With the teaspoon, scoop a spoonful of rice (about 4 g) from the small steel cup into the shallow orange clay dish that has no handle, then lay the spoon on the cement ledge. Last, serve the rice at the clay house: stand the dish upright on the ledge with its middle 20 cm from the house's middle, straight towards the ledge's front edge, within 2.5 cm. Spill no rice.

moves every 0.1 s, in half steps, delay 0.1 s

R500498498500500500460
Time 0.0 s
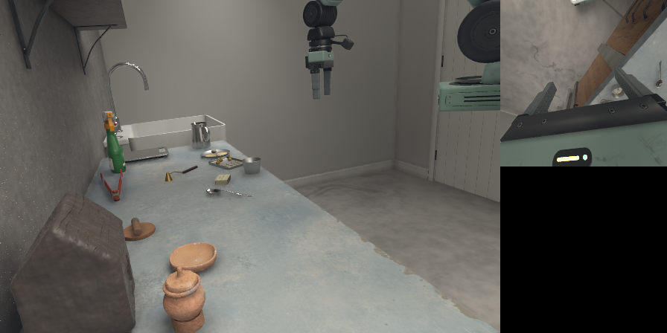C517 R552528509500600500455500411110e592410461

R497500495500500500460
R490504490500500502460
R477512480502498502460
R465520469504498503460
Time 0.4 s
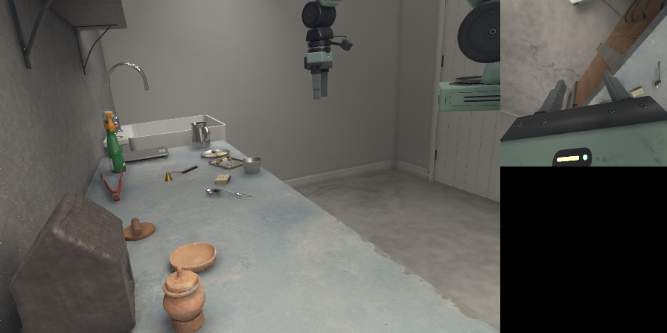C517 R550529507499600500455500411058e591410461

R449530458503498505470
R436538450503498507500
R427540444503496507500
R423542441502496509500
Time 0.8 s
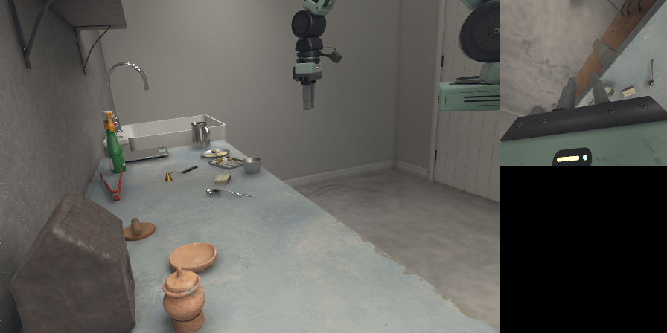C517 R536537497495600502457500410028e582414459

R423542441502496509500
R423544441503496507500
R424544439503496507500
R426542439504496509500
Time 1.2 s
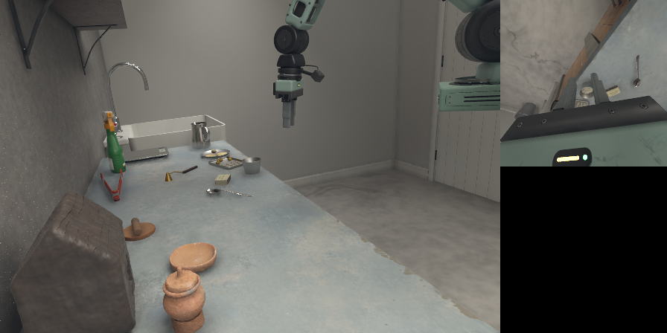C517 R519547484490599504459500409028e570421455

R423542441504496509500
R423542441502496509500
R423542443502496509500
R425542441502496509500
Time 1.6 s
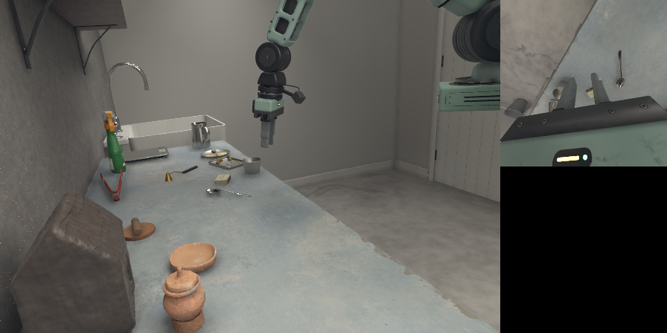C517 R502557471484599506462500407028e558430448

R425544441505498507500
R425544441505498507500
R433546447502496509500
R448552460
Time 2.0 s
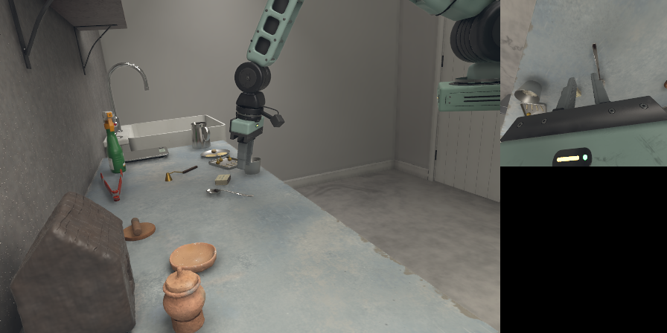C517 R486567459479597508464500407028e548442439

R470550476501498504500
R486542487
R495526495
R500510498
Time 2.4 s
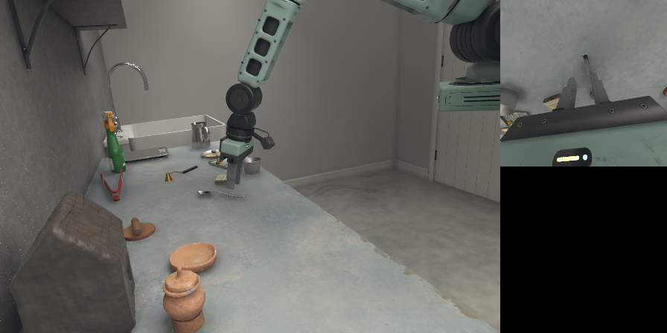C517 R481577456478597509465500406028e542450437

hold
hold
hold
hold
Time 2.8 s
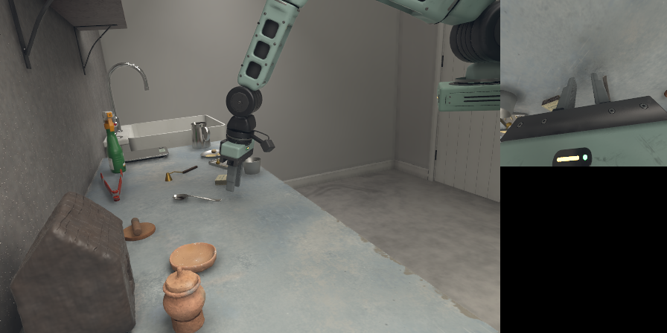C517 R481577456477597508465500406028e542450437

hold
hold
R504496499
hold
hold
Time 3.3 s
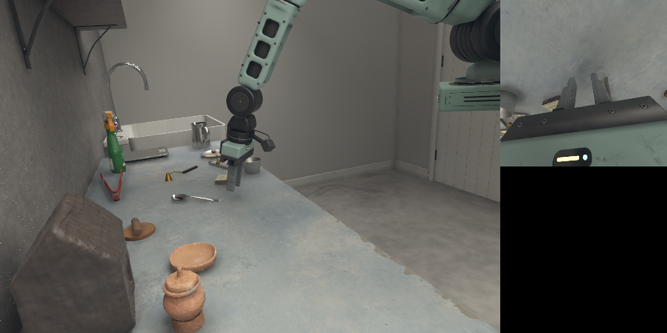C517 R482577456477597508465500406028e543450437

R498498498
R492498497
R483498495500498500500
R465496491500496500500
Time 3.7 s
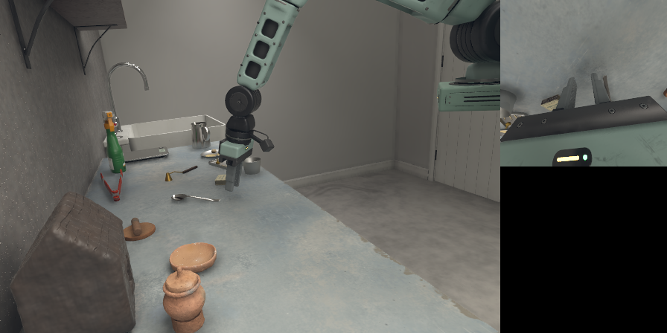C517 R479577455477597508466500406028e542451437

R449494489500494500500
R440494485500494500500
R438496484500494500500
R439500487502494500500
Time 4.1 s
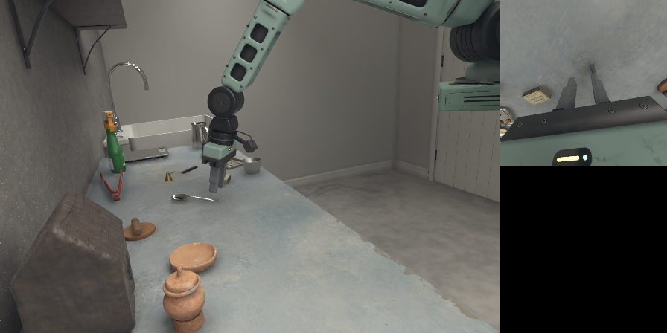C517 R467576452477597507470500405028e539458435

R449508491502494500500
R469520492500496502500
R489526496
R498518498
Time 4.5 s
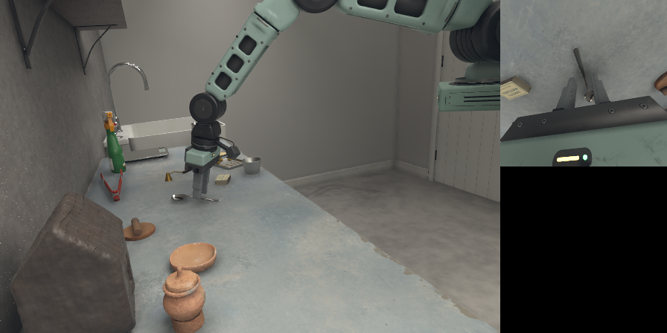C517 R459580451477597507473500404028e536466435

R500508500
R502500500
hold
hold
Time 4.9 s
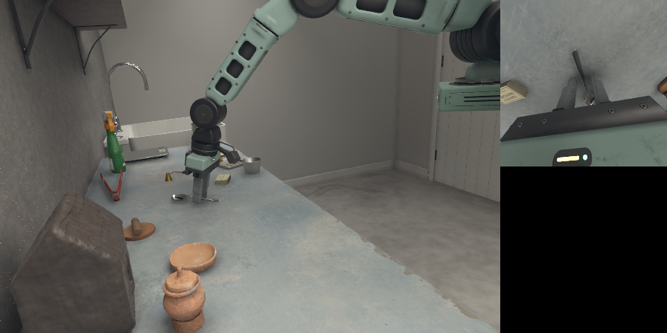C517 R459581451477597507473500404028e535467435

R500498498500500500472
hold
hold
R502498500
hold
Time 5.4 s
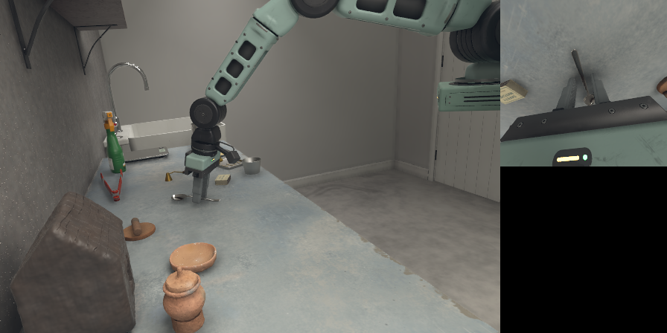C517 R459581451477597507473500404006e535467435

hold
hold
hold
R504488499496502497500
R508474499492508497500
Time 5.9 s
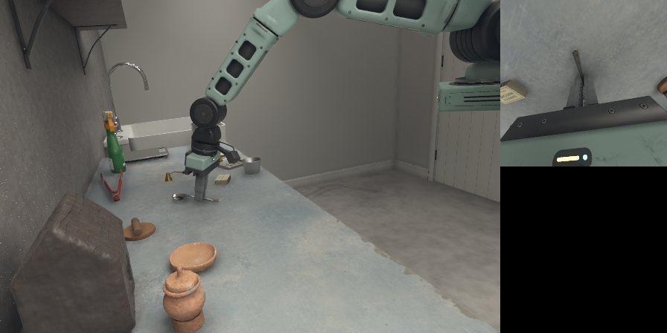C517 R459581451477597506472499404005e535467436

R514452503485516493500
R522436504476524489500
R528432511468530486500
R534438516464534485500
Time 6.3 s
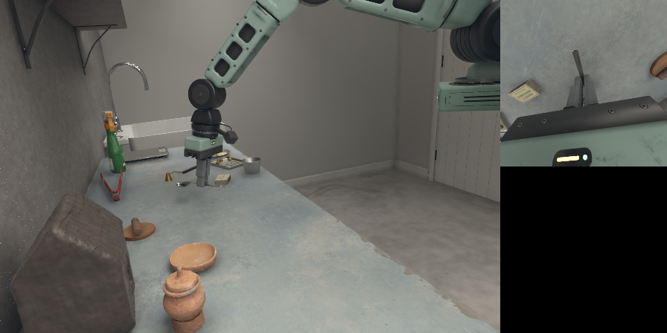C517 R464569452484599493456487411005e539458443

R537448521461536483500e519476561
R536458525461536483500
R535464531461536483500
R534466535462536485500
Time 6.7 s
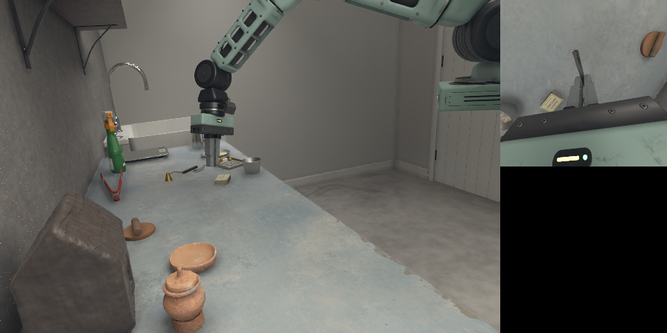C517 R471560458491594468431471433005e543454457

R535468539462536485500
R535468541462536483500
R532470545462536483500
R532470549461536483500
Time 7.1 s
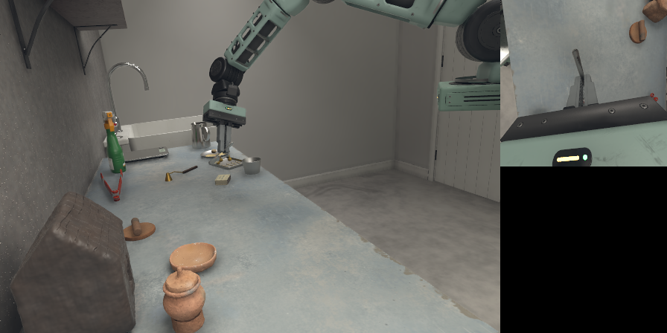C517 R478553467490583445413466465005e548455472

R531472551462536485500
R531474553462536485500
R531480554462536483500
R531486561462536483500
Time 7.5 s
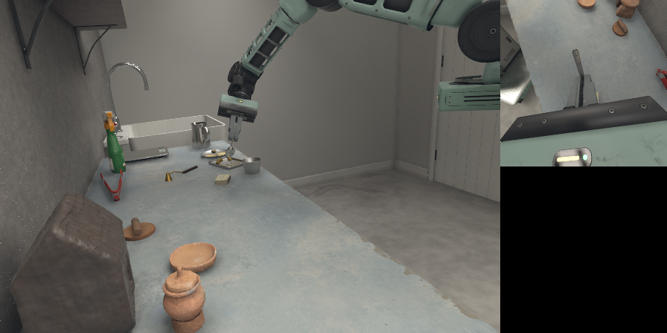C517 R485548479481566427404472500005e554458486

R531492563462536485500
R531500561464534485500
R525504549470528486500
R519506538477520490500
